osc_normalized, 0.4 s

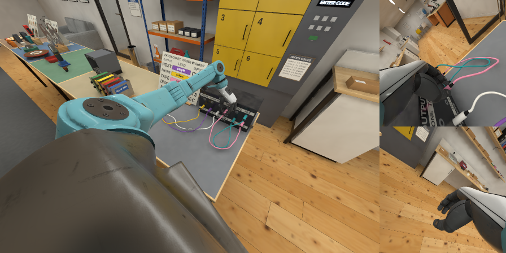R 428 -403 1123, 0 0 -100, 100 0 0, 24, tips 15 27 124, 23 66 125, 7 67 125. L 548 378 987, 0 0 -100, -31 95 0, 7, tips 16 -36 124, 23 -58 125, 6 -58 125. Base. Head 55 48. Camera 86 64 1449, 39 54 -75, 82 -58 0

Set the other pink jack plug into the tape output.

[0.000, 0.000, 0.000, 0.000, 0.000, 0.000, 0.49, 0.000, 0.000, 0.000, 0.000, 0.000, 0.000, 0.000, 0.000, 0.000, 0.046, 0.018, -0.003, 0.000, 0.000, 0.000, 1.00, 0.000, 0.000, 0.000, 0.000, 0.000, 0.000, 0.000, 0.000, 0.000, 0.000, 0.000, 0.000, 0.000, 0.000]
